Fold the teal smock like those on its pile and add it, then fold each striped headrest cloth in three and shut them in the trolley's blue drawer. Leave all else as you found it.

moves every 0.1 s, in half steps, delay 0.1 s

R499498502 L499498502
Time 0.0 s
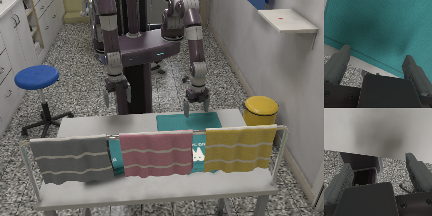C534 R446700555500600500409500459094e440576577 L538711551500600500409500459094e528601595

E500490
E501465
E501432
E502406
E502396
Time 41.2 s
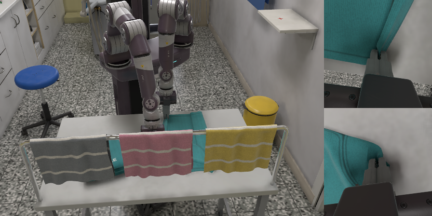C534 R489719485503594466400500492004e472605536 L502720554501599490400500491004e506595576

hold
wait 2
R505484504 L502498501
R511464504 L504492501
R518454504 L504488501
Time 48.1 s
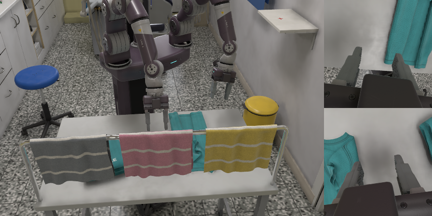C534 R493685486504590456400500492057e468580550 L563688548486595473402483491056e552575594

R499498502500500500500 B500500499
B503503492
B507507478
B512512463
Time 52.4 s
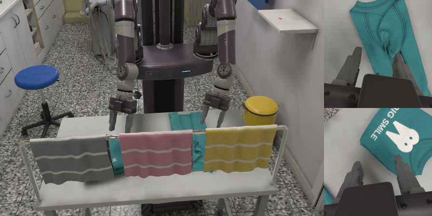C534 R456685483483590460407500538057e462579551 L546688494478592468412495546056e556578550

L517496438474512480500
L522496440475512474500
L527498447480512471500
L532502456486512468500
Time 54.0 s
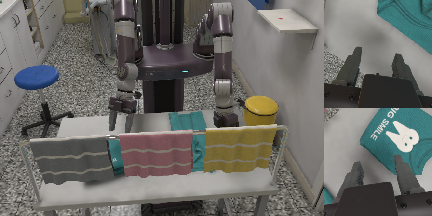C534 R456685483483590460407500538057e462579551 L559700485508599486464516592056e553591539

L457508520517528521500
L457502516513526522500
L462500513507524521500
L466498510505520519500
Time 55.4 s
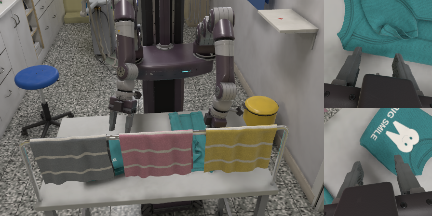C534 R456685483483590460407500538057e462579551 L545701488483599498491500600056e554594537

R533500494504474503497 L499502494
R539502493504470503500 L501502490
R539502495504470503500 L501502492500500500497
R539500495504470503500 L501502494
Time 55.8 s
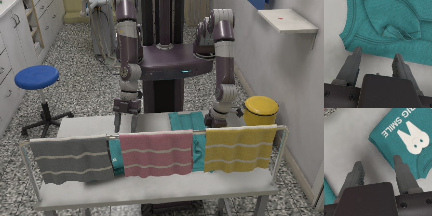C534 R464685481489591459402497518054e465578549 L546701486483599499491500600053e554596536

R537502495504470501500 L501502494
R537504495502470500500 L501502492
R537506495504470503500 L501502492
R537506495504470503500 L501504494
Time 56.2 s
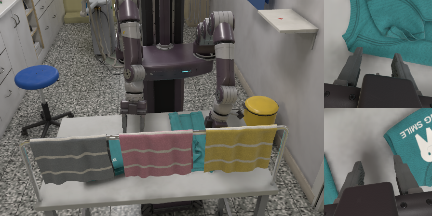C534 R473687480498592461400494493054e467577544 L546702484483599498491500600053e554598535

R535506495504470503497 L501504494
R535506495502470502497 L499502492
R537508497504470503500 L499502494
R537508497504470503500 L501504494
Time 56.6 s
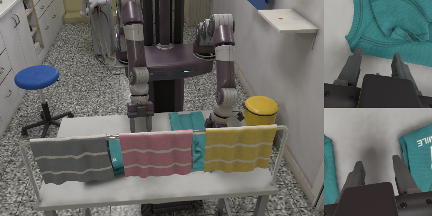C534 R480688478504593464404493471051e470577540 L546703483483599499491500600053e554600534

R537508497504468503500 L501504494500500500497
R535508497504468503500 L501504494
R535510497504470503500 L501504494
R535510495502470502500 L501504494
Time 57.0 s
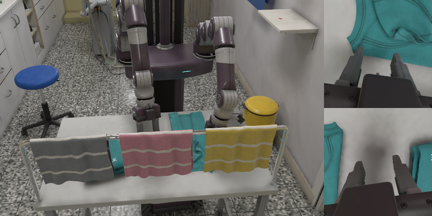C534 R488691477510594468414492450051e472580537 L546705481483599499491500600050e554602533

R535510495502470502500 L501504496
R535508497504470503500 L501504494
R533510496504470503497 L501504494
R533510496504468501500 L501506496
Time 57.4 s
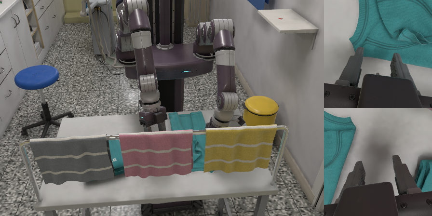C534 R494693476513595473425492434048e475584534 L546706479483599499491500600050e554604533

R533512498504470501500 L499506496500500500497
R531512498504470503500 L499504496
R531512496504470503500 L501504496
R531512496504470503500 L501506496
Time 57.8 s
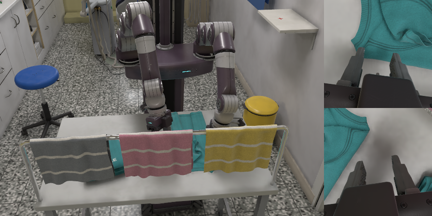C534 R502696475518597481444493417048e478588532 L546708478483599499491499600047e554606532

R531512496504470503497 L501506496
R531514496502470502497 L501504496
R531516498502470502500 L501504496
R529520498504470503500 L501506496498500500497
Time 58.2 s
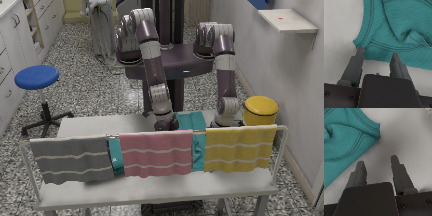C534 R509700474519597487465495407045e481594529 L546709476483599499491500600047e554608531

R529522498504470503500 L501508496
R529526498504470501500 L501508496
R529528498504470501500 L500508498
R527528498504470503500 L498506498
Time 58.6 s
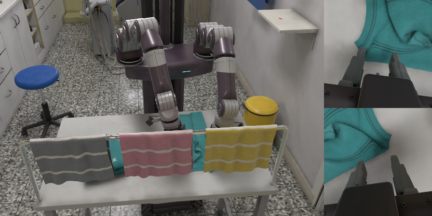C534 R514705473519598494484497401045e485602525 L546711475483599498491500600044e554611530

R527530498502470502497 L498508498
R527532498502470502500 L500508498
R523528497504472503500 L500508498
R514516498502482500500
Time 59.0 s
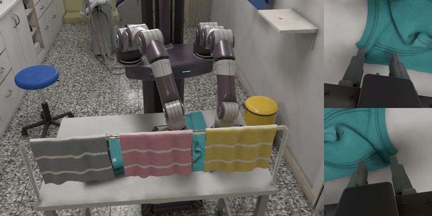C534 R520713472517599502508501400042e488612523 L546713474483599498491500600044e554613530

hold
L500498502
hold
hold
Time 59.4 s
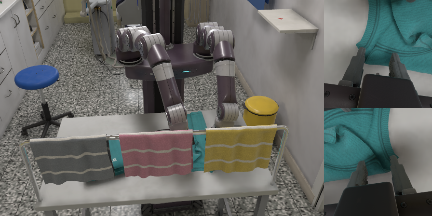C534 R520713472518598502509500400042e489613522 L547713474483599498491500600044e554613529

R500500502
hold
R500500502
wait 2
R498498502
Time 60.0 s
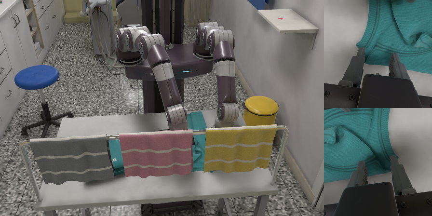C534 R520713472518598502509500400042e489614522 L547713474483599498491500600044e554613529

hold
R495506505 L499504504
R490518511 L499516506
R488526513500500500503 L499524508
R490522511 L499522508
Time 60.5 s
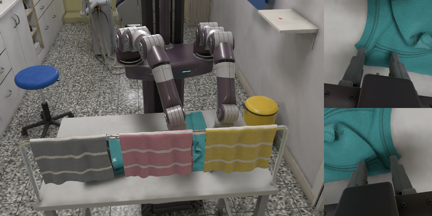C534 R519717474518598502509500400045e488615522 L547717475483599498491500600044e554615529

R493516507 L499516506
R497510504 L499512504
R499508504 L498508502
R500506502500500500497 L498508502
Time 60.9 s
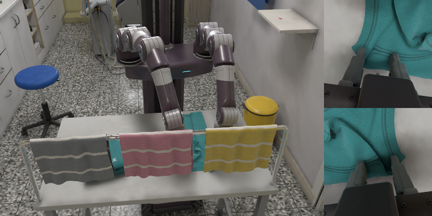C534 R518720474518598502509500400044e488616521 L546719475483599498491500600044e554617529

R500504502500500500494 L499510504500500500495
R499504504 L499510506
R499504504500500500496 L499508506500500502495
R499504506 L499508508
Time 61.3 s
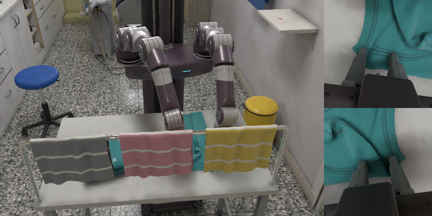C534 R518720475518598502509501400035e488616521 L546719476483598499491500600035e554617529

R499504506500500500495 L499510508500500500496
R499504508 L499510510
R499504508498500500496 L499508508500500500495
R499504508 L499508510
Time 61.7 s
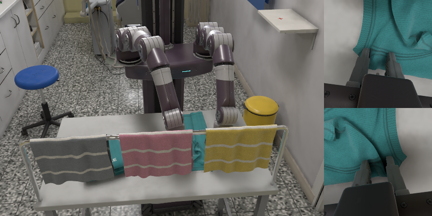C534 R518720476518598501509500400026e488615522 L546719477483599499491500600026e554616529

R499504508500500500496 L499510508500500502495
R499504508 L499508510
R499504508500500500496 L499508508500500500496
R499504508 L499510510
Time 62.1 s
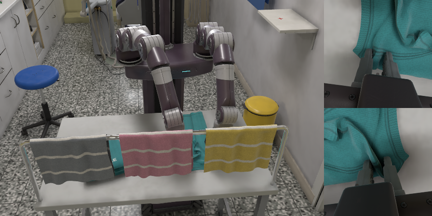C534 R518720477518598502509500400018e488615522 L546719478483599499491500600018e554615529

R499504508500500500495 L499510510500500500495
R499504508 L499508510
R499504508500500500493 L499508510500500500493
R498504512500500500493 L498508514500500500493
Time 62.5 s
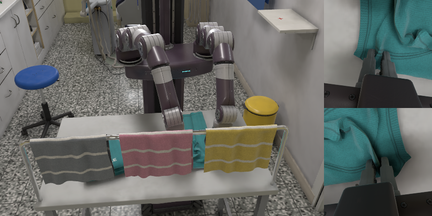C534 R518720478518598501509500400004e488614522 L546719479483599498491500600007e554614529

R500504512 L498510514
hold
hold
hold
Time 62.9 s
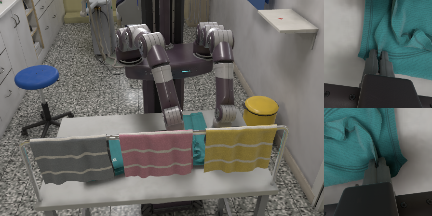C534 R518720479518598501509500400004e489613523 L546719480483599498491501600007e554613529

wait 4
R499488504 L499492508
R499470506 L498476512
R499456510 L498462512
R498452512 L498454514
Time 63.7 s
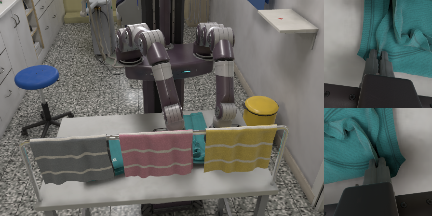C534 R518713480518598501509500400003e488608524 L546713481483599498491500600007e554609531

R498454518 L498452518
R497454522 L499454522
R496454528 L498454526
R495454534 L498454532
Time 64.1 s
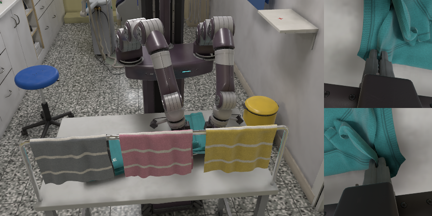C534 R517704485518598501509500400003e487598528 L545704486483599498491500600007e554599535

R497456540 L497454540
R496456544 L496456546
R495458550 L495458550
R495462554 L494462556
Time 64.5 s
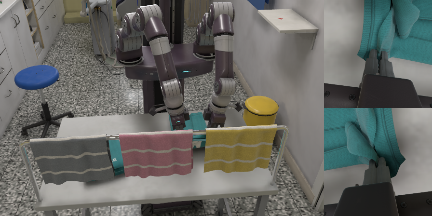C534 R517696493518598501509499400003e486588535 L545696494483598498490501600007e553587542

R494470558498500500500 L496468560498502500500
R496476562494500501500 L497474564494502499500
R495480568492500501500 L496480570492500499500
R495484568492500499500 L496484570492500499500
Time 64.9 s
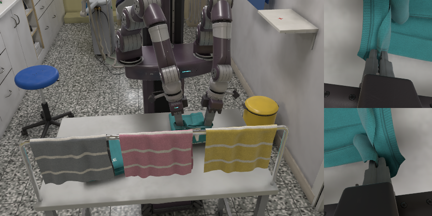C534 R516690505518598497509495401003e485578545 L544690508483598493491505599007e553577551

R496492544 L498492546496500499500
R498498516
L500500500
hold
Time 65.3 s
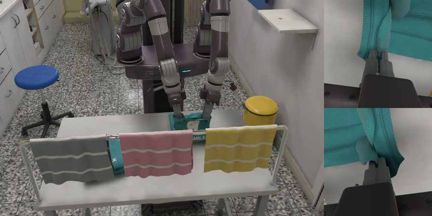C534 R515690511519598495509493401003e485576548 L543690513483598492491507599007e553574554

hold
hold
hold
hold
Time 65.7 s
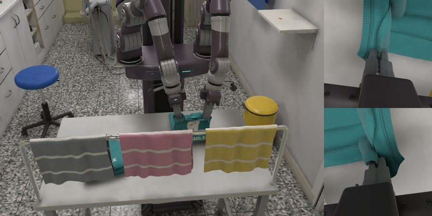C534 R515690511519598495509493401003e485575548 L543689514483598492491507599007e553574555

hold
hold
hold
hold
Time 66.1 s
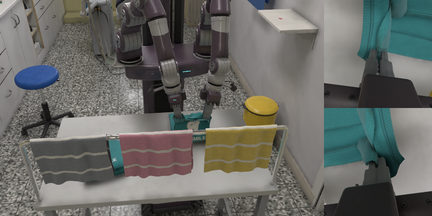C534 R515690511519598495509493401003e485575548 L543689513483598492491507599007e553574554

hold
hold
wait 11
R500498498 L498498498 B499500500
R499498494 L499498494 B496500500
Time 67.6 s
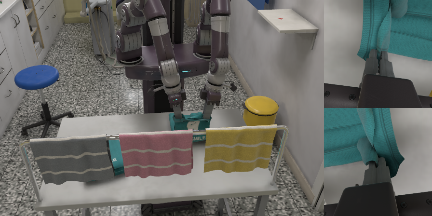C534 R515690511519598495509493401003e485576548 L543689513483598492491507599007e552574554

R499498490 L501498490 B494500500
R500498488 L502498488 B492501500
R502498484 L500498484 B491501500
R503498480 L501500480 B489500500
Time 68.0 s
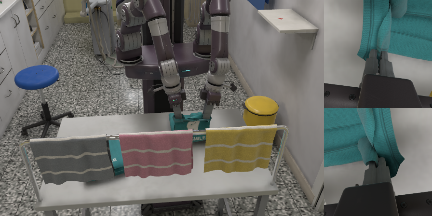C534 R515690511518598495509494401003e484577550 L543689513483598492491507599007e552575556

R501498476 L501500476 B488500500
R500498474 L502498474 B486501500
R502498472 L502498474 B485501500
R502498472 L502498472 B484501500
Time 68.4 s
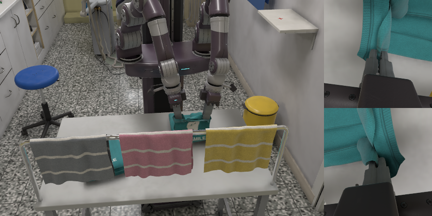C534 R515690510519598495509494401003e484579553 L543690513484598492491506599007e552578559

R502498470 L502498470 B484501500
R502498468 L502498468 B484501500
R502498468 L502500468 B484501500
R500498470 L502498470 B484501500
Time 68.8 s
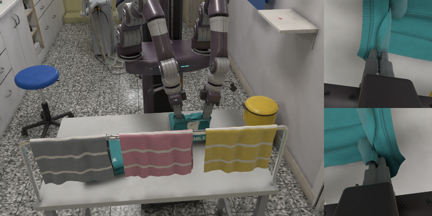C534 R515690511518598496509494401003e483582556 L543690513483598492491506599007e552581563

R502498472 L502498472 B485500500
R502498474 L502498474 B486500500
R502498474 L502500474 B487501500
R501498478 L501498476 B488501500
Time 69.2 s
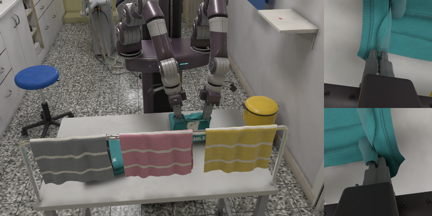C534 R515690510518598495509494401003e483585559 L543690513484598492491506599007e552584566

R500498482 L500498482 B489501500
R500498484 L500498486 B491500500
R500498488498500500500 L499498490 B493500500
R499500492 L499498492 B495500500
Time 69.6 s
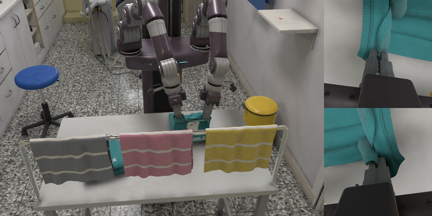C534 R515689511518598495509493401003e483587561 L543690513483598492491506599007e551586569

R501498496 L501498494
hold
hold
hold
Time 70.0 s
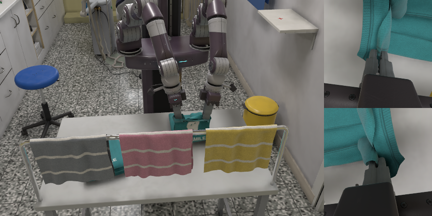C534 R515689510518598495509493401003e483587562 L543690513483598492491507599007e551587569

hold
hold
R506504533492500503500 L506504533493500491500
R514510562483500506500 L512510562484498482500
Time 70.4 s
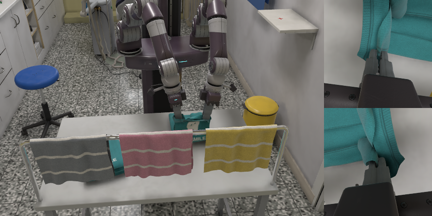C534 R515690511518598494509492401004e483586563 L543690513484598491491507599007e551585570

R512512574479502507500 L512514574481496479500
R507516568481502507500 L507516568483498479500
R501518549486500502500 L499516548486500488500
R498516530489498494500 L496516532488500496500
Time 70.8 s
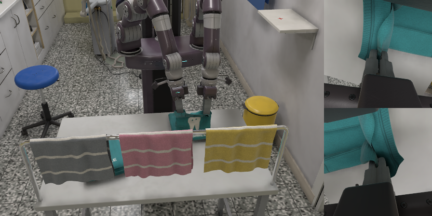C534 R518693525514597480509479403003e487581572 L545693528499598478491521597006e547578577

R497514524489498492500 L496516526490500501500
R497510524489498492500e491506523 L496514528490500501500e500500498
R496510528487498492500e492506515 L498512528488502500500e499504504
R494516529487496490500 L498516528486502500500
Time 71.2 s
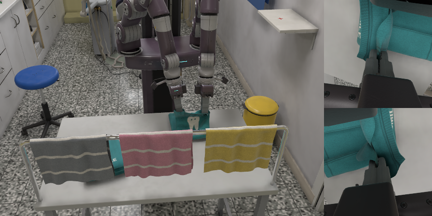C534 R517696530519594472509470405003e487581575 L545697533498595470492529595006e547578577

R494520527487496490500 L496520526484500500500
R496522526485498490500 L495522524484500502500
R492526527481498491500 L494526525482502502500
R488532529479496493500 L492530527477502503500
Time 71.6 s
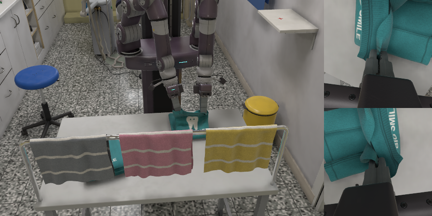C534 R516701536527589463508459409003e488584576 L544702538497591459492540591006e546582575

R488534529477496491500 L491530525475502503500
R490530527475496491500 L489530521475502503500
R491526523479496493500 L492528517478502501500
R492524515482498496500 L494524515482502502500
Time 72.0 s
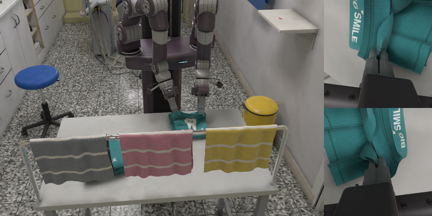C534 R514709542534579448508443418003e493594574 L542709543495582443493557582006e543594568

R494522511486500498500 L494520511486502502500
R495516509488500498500 L495516509488502502500
R497510506492500499500 L497510508492502501500
L499504504496500499500
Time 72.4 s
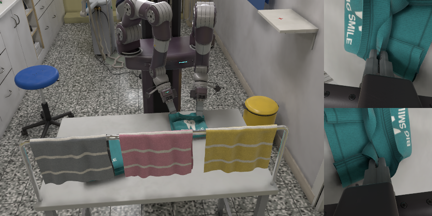C534 R513713543535574442507437423003e496601573 L541713545494577436493563577006e542603564

R498500502
hold
hold
hold
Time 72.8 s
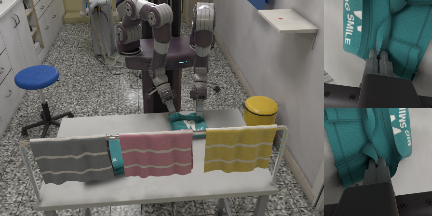C534 R513713543535573442507436423003e496601573 L541713545494576436493564576006e542603564

R500498502
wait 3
R498496502
hold
hold
R499500504498500500506 L499500504
R499504506498500500517 L499504506500500500514
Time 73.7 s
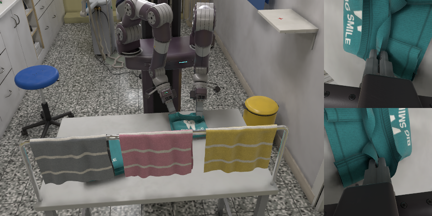C534 R513712543535573442507436423003e496601573 L541713545494576436493564576006e542603564

R499504510 L499504510
R498500514 L498500514
R497494520 L497494520
R498490526 L496490526
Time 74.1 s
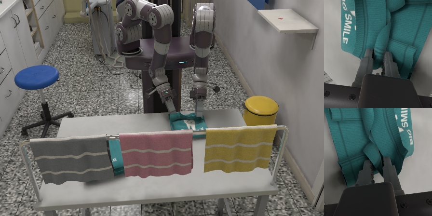C534 R512713546535573441507436424020e497602574 L541714547494576436493564577020e541604564

R498488532506500501500 L498488532504500501500e494488513
R498486532510500501500e499486508 L498486532508500501500e501474524
R496484528512500502500e498470514 L496484528510500501503e503464525
R499480522512500502505e488464516 L497480522512500502506e503458523
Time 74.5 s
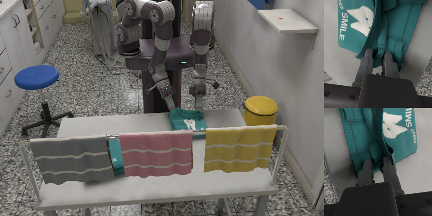C534 R512710552535576446507440420020e498597578 L540711553493579439493560579021e540600568

R498476512514500502500 L498476512516500500500e508444533
R500472502516502502506 L500470502516500498503e510434544
R501468496518502502500 L500466498516498498500e511432552
R501464494518500502503 L500462498518498498504e511434554
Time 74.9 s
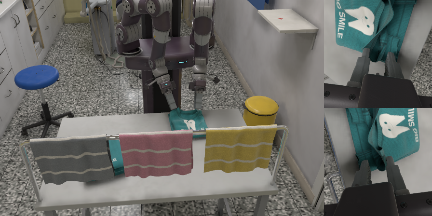C534 R512705554533582453507448415030e493587580 L540706555494585447493552585029e542587576

R501464494518500502500 L500462498518498498500e511440554
R501466492518502504503 L499464496518498498503e510450548
R502470484517502508500 L500470488519498496500
R501472476516504512504 L501472478521498497503
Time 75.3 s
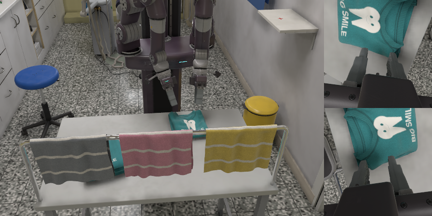C534 R512698551529589465508461408036e486578582 L540698553496592460492539592036e543577586

R505476466518504513500 L503474466521500497500
R505478462516504512500 L503476460518500498500
R500486474511502510500 L502486474
hold
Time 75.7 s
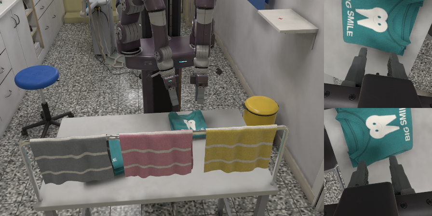C534 R513693544520595475509472404040e485575581 L541694546497596472492528596039e545574587

R498496498500502502503 L500498500500500498503
R498492488501502504500 L499496492504500499500
R503494480507502505500 L501494480508498499500
R507496477511502506500 L502494472510498497500
